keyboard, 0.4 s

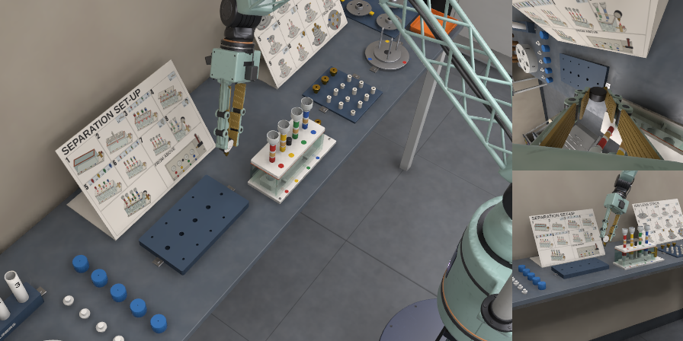R -62 1337 1176, -10 82 -56, 51 53 68, 40. Camera 1492, 1 78 62, 100 -1 0

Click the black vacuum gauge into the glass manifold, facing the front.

> d70 r42 w74 x10
